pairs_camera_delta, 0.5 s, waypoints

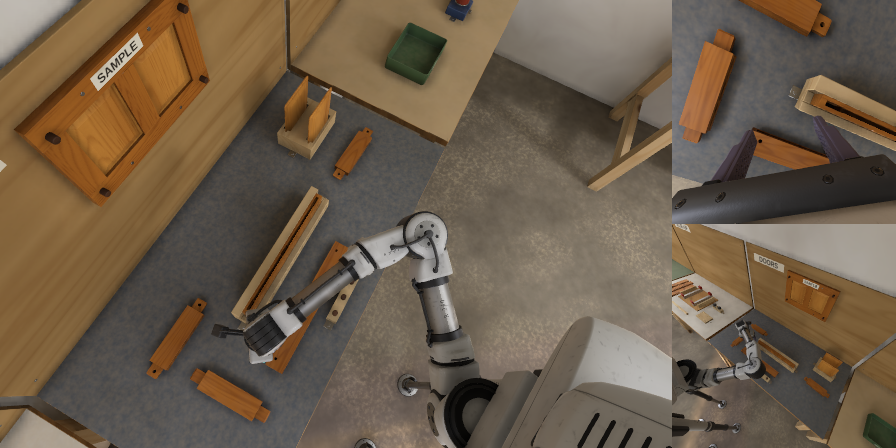R -195 270 978, -27 27 92, -14 -96 24, 74. Base. Camera 1143, 9 -37 -92

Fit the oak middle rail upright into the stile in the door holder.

position x=-51 y=+144 z=-8 rotation rx=-7.9 ry=+2.7 rz=+34.1 | base forward=+0 left=+0 turn_left=+0.0
